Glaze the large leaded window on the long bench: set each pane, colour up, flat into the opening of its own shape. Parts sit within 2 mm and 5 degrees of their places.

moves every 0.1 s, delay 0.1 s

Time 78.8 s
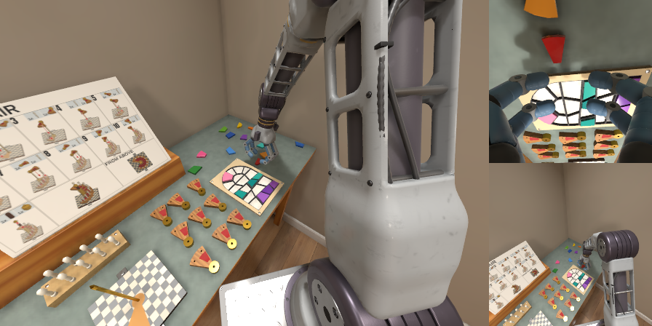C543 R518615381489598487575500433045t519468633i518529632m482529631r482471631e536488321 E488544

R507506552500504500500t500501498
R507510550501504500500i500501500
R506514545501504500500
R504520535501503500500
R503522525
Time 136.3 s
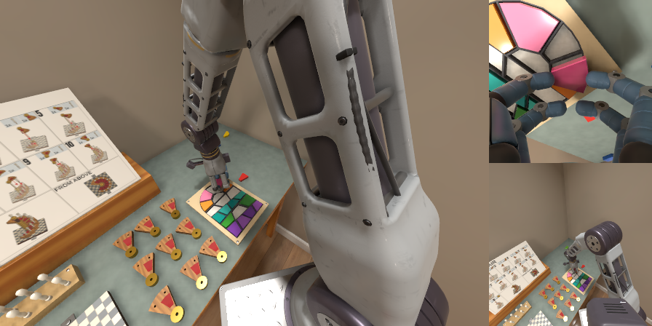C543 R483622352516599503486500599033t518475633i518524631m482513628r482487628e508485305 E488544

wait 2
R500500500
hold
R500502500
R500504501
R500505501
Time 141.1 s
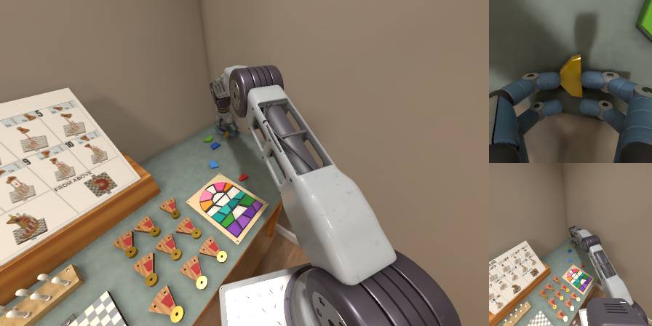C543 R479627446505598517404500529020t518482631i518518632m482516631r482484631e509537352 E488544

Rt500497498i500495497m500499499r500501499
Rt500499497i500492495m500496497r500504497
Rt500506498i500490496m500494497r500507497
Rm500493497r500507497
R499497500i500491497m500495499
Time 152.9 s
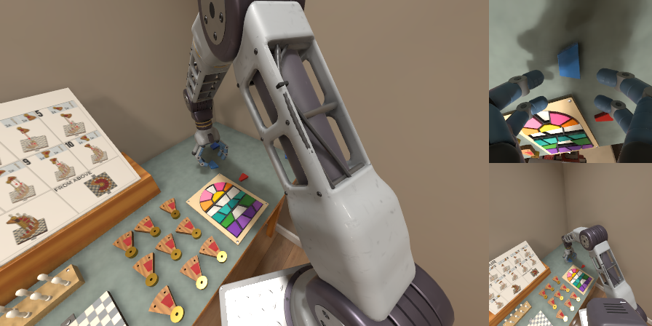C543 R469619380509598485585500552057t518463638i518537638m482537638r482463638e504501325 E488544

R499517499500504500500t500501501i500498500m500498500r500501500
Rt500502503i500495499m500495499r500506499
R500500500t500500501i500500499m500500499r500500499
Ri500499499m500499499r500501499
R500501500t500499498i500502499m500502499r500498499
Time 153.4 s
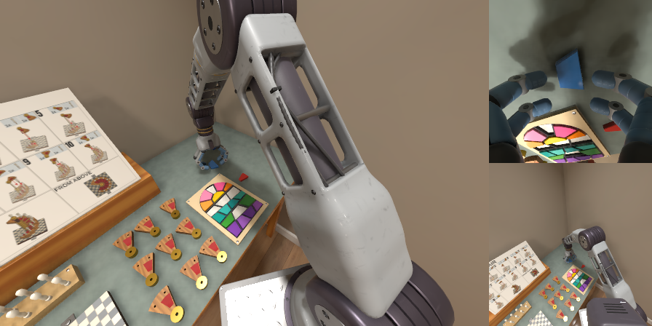C543 R469625380508599485589500546049t519467636i518531633m482531633r482469633e503504327 E488544

R500504500t500504495i500497498m500497498r500503498
R500507499t500507496i500494498m500494498r500506498
R500508499t500510497i500490498m500490498r500510498
R500506500t500509499i500489499m500489499r500510499
Rt500508500i500489500m500489500r500511500
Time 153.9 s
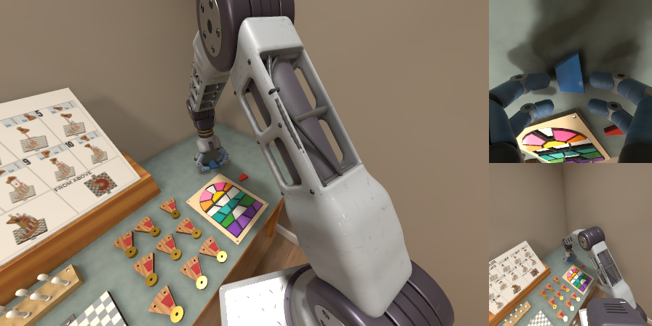C543 R469627380508599485589500547039t518472631i518527631m482527631r482473631e502505328 E488544

Rt500509500i500489500m500489500r500511500
R500500500t500508500i500493500m500493500r500510500
Rt500495500i500500499m500495500r500505500
Rt500498498i500496498m500499499r500501499
Rt500500497i500493496m500497498r500502498
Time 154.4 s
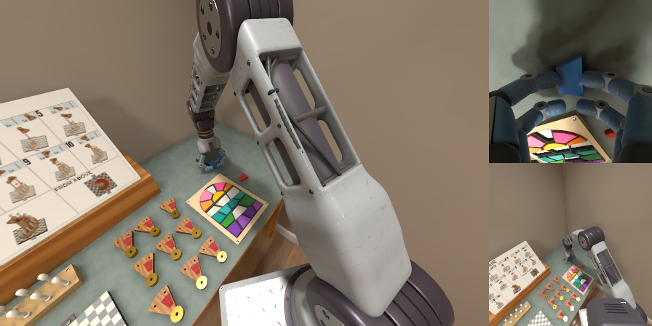C543 R469628380508599485588500547024t518478632i518519631m482513631r482487631e502505328 E488544

Rt500506498i500491497m500494497r500506497
Rt500506498i500491497m500494498
R500497500t500507498i500490496m500494498r500506498
R500494500m500497499
R500488500r500502499
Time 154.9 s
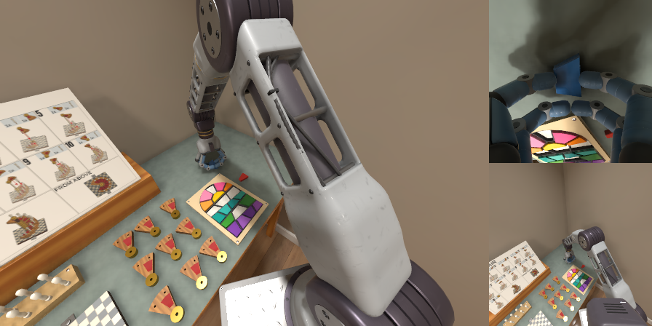C543 R469627380508599485589500547023t519478631i518517631m482508628r482493628e502505328 E488544

R500485500
R500489500
hold
R500499500499499500500
hold
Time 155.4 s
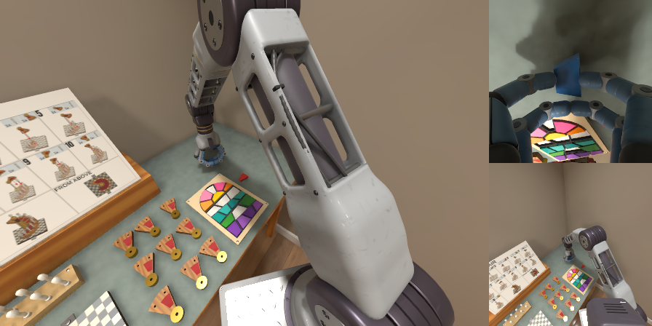C543 R469622380508599485589500547023t519478632i518517631m482507628r482493628e503503326 E488544

R500500500500500500500
R501500499500499500500
R504497493500491500500
R507495485500481500500
R512494475501469501500
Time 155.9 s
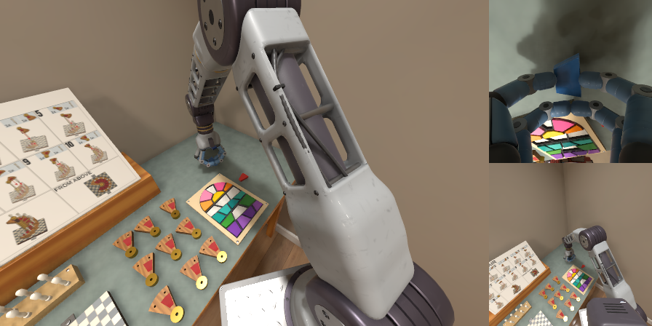C543 R470622378509598485586500552023t519478632i518517631m482507628r482493628e503502325 E488544

R515496469500460501500
R516496465500456500500
R516499466500455500500
R515499466500455500500
R514500467500455500500
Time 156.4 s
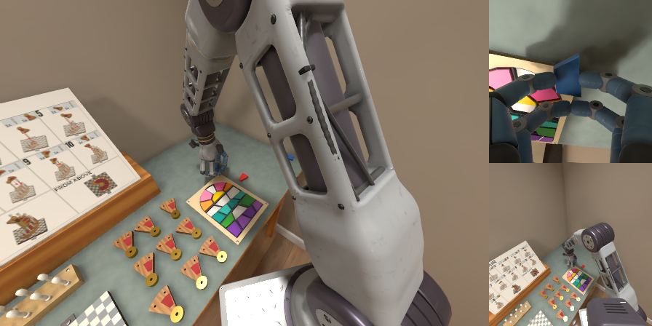C543 R477620363516599495531500595023t519478632i518517631m482507628r482493628e506491313 E488544

R512500467500455501500
R512501467500456501500
R510502468499458500500
R508503471499462500500
R506505478499470500500
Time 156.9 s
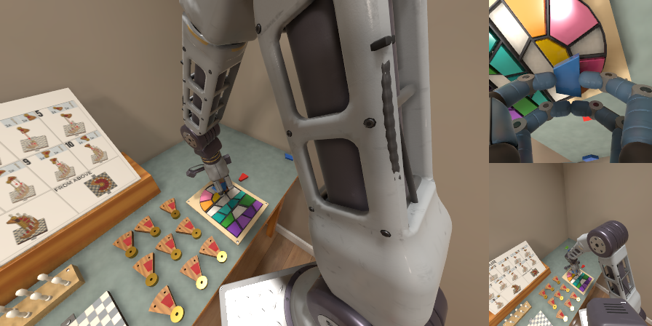C543 R484620346514599508452500588023t519478632i518517631m482507628r482493628e510482299 E488544

R505506484500479500500
R502504491500489500500
hold
hold
hold
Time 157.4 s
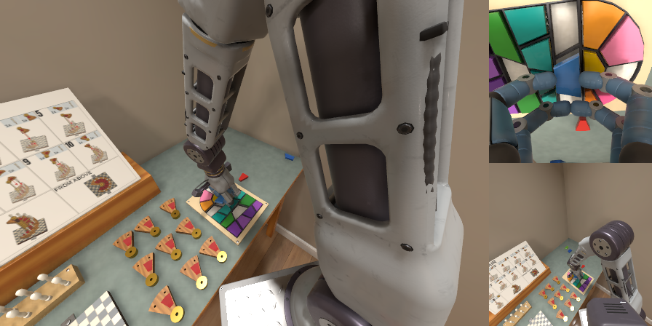C543 R485622338511599512426500567023t519478632i518517631m482507628r482493628e511480295 E488544

R500502500
R500504501
R500505501
R500506500
R500506500
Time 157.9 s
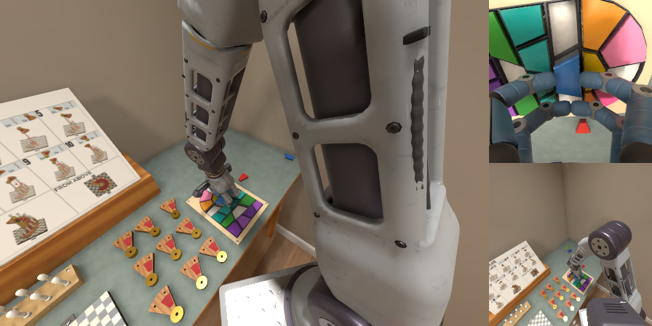C543 R485624339511599512426500567023t519478632i518517631m482507628r482493628e511480296 E488544

R500505500
R500503500
R500502500
hold
hold
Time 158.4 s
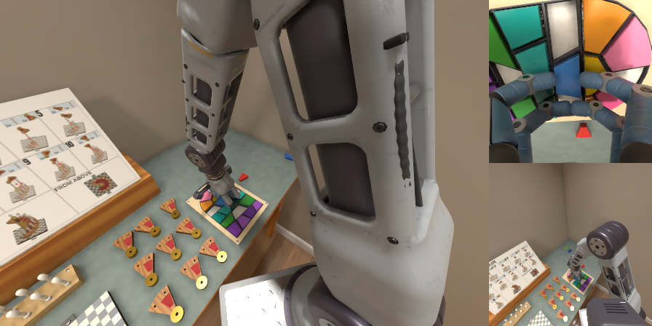C543 R485626339511599512426500567023t519478632i518517631m482507628r482493628e509481298 E488544

R500500500t500503498i500495498r500501500
R500499500t500500499i500499500m500499500r500501500
R500498500t500499500i500501500m500501500r500499500
R500496500t500499500
R500492500t500498500i500502500m500502500r500498500
R499487502500499500500i500504500m500509501r500491501
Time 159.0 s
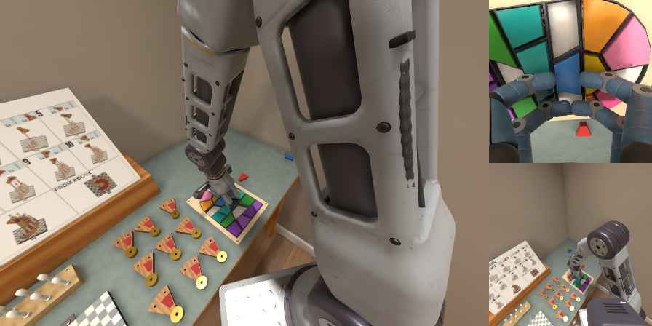C543 R485625339511599512426500567024t519477631i518517631m482508628r482493628e510481297 E488544

R497482512t500496500i500507499m500514502r500486502
R495480525t500494500i500509499m500516502r500483502
R492483539t500491502i500511500m500515502r500484502
R489487551500499500500t500491505i500512504m500514503r500486503
R487492557t500493506i500510506m500511505r500489505
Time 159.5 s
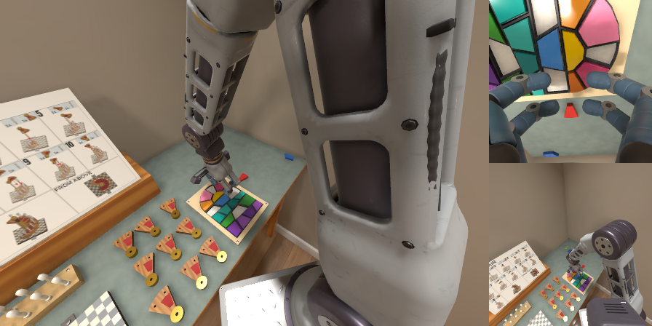C543 R483616348511599512425500567040t519470632i518526631m482524630r482476630e513480297 E488544

R487495557501499500500t500497503i500505503
R488499557t500500499i500502501m500504503
R488501557501499500500
R487502557t500501498
R487502557501499500500
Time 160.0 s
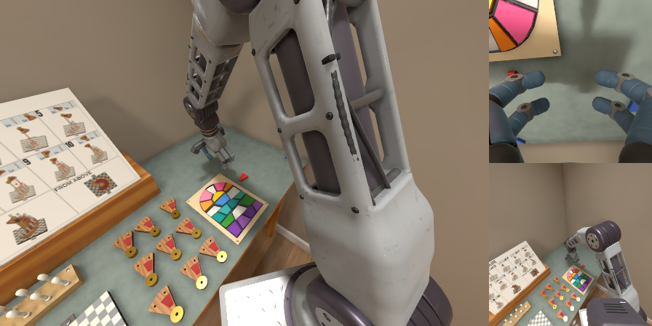C543 R477614379511599512424500565055t519465635i518535635m482535635r482465635e509489313 E488544

R488505557501499500500t500500501
R488508556501499500500t500500501
R488512553501498500500
R490514548
R492518538
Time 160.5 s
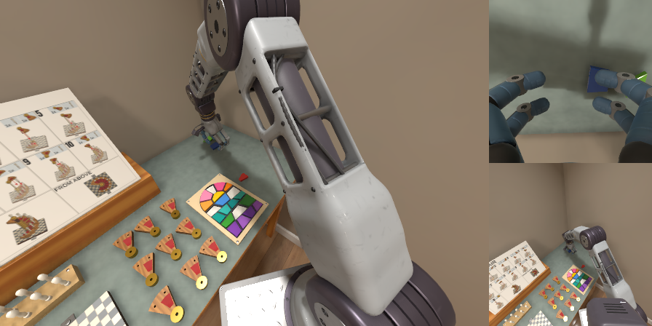C543 R470618411511599512423501563055t519465635i518535635m482535635r482465635e503511334 E488544

R494519527
R497513514
hold
hold
R500500500
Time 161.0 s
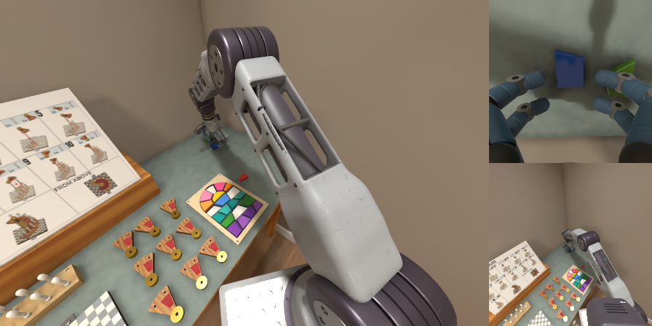C543 R468624421511599513423500563055t519465635i518535635m482535635r482465635e501519339 E488544

R500501500t500501498i500498498m500499498r500501498
R499504499501499500500t500505495i500495495m500495495r500505495
R499508499t500508496i500492496m500492496r500508496
R499509499t500510497i500490497m500490497r500510497
R500508499i500490499m500490499r500510499
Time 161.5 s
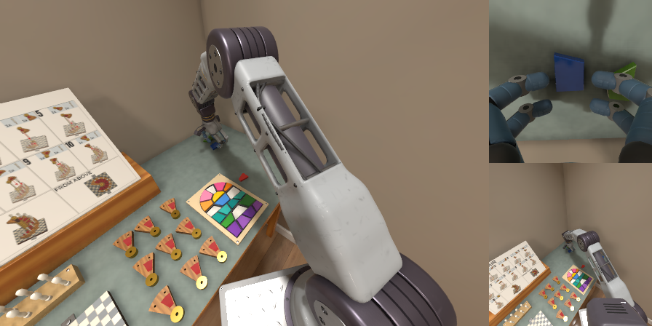C543 R467626421511598514422499563043t519471631i518530631m482530631r482471631e501520339 E488544

Ri500489500m500489500r500511500
Rt500504500i500488500m500489500r500511500
Rt500507500i500489500m500489500r500511500
Rt500500499i500498498m500499499r500500499
R501502500t500502497i500495495m500499497r500500497
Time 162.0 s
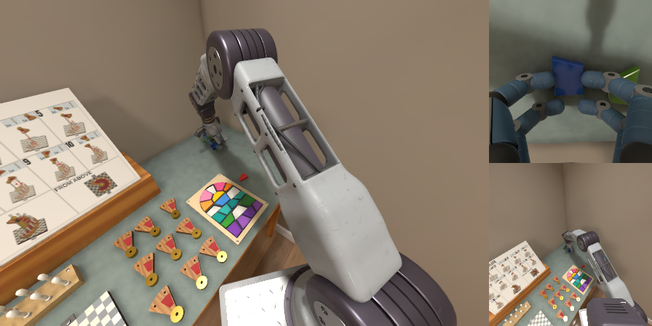C543 R467627420510598514422499563028t519476632i518520633m482514631r482486631e501520339 E488544

Rt500503496i500493494m500499497r500501497
Ri500494497
R500500500t500507499i500491498m500495499r500505499
R500497500
R500493500i500491497
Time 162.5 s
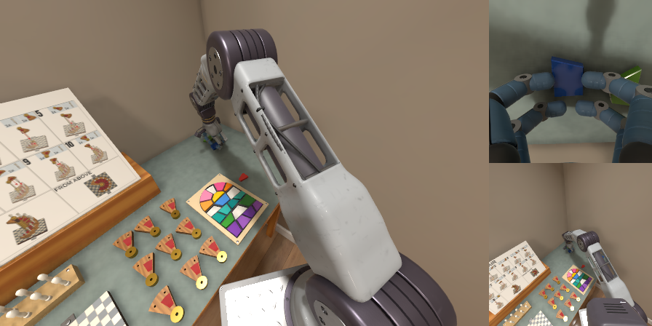C543 R467628420511598514422500563028t519476631i518520631m482512628r482488628e501520339 E488544

R500488500t500507497i500490496
R500485500
R500489500
R500496501
hold
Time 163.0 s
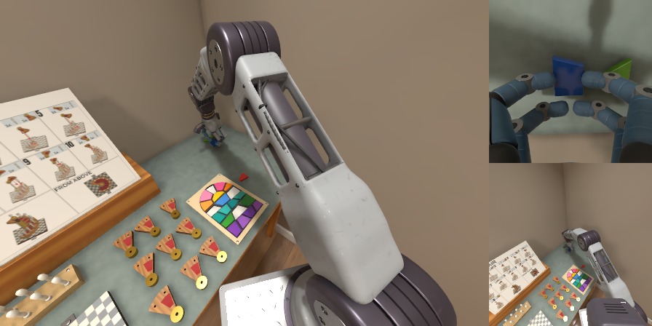C543 R467622420511598514422499563028t519477631i518520632m482510628r482490627e501518338 E488544

R500500500
R500499498
R504496488
R509494475
R515492459499500500500
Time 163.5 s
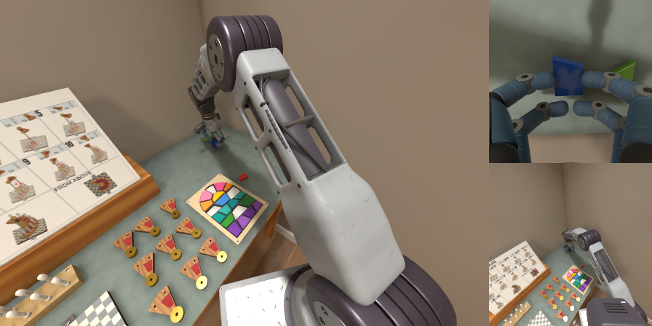C543 R469621417511598514422499563028t519477631i518520632m482510628r482490627e502516337 E488544

R519495447
R521496442499500501500
R521498441
R522499441
R522500441498501500500
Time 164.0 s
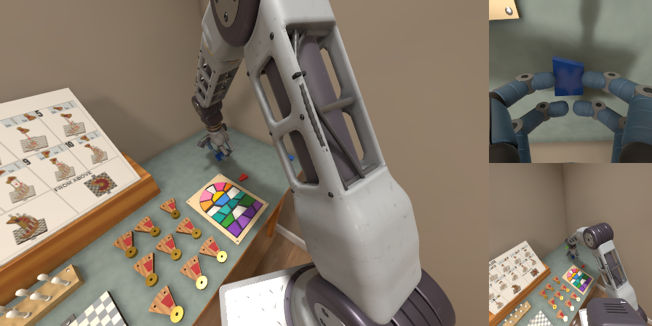C543 R479619389509599513422499563028t519477631i518520632m482510628r482490627e508496322 E488544

R522501442
R521502442
R520503445499500501500
R518504451
R514505461
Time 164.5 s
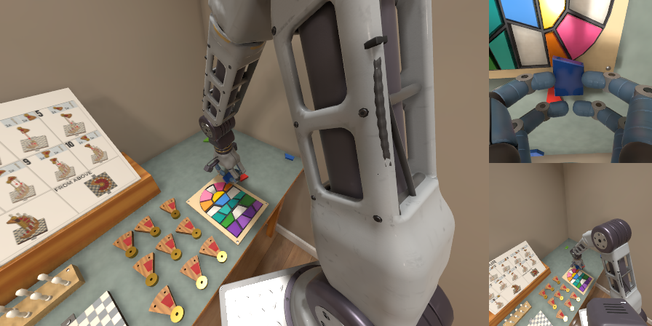C543 R490621358508599512422499563028t519477631i518520632m482510628r482490627e515483306 E488544

R510506472498501500500
R506505485
R502502495499500500500
hold
hold
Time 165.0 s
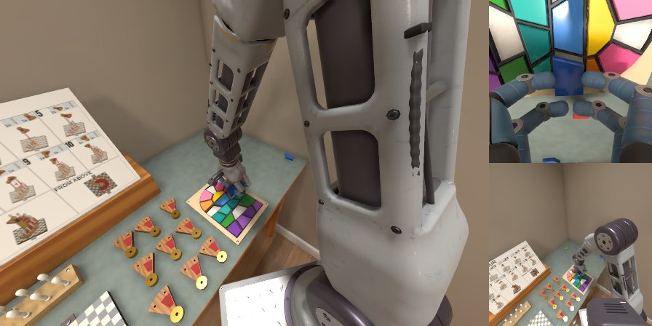C543 R494623348508599511423499563028t519477631i518520632m482510628r482490627e516480301 E488544

R500501500
R500503500
R500505500
R500506500
R500506500
R500505500
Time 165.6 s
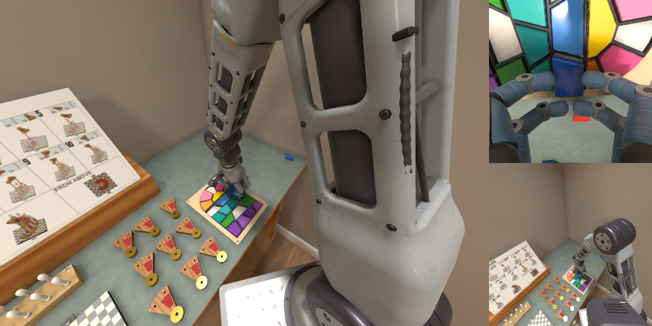C543 R494624348508599510423500563028t519477631i518520632m482510628r482490627e516481302 E488544

R500503500t500506497i501489494
R500502500
hold
hold
hold
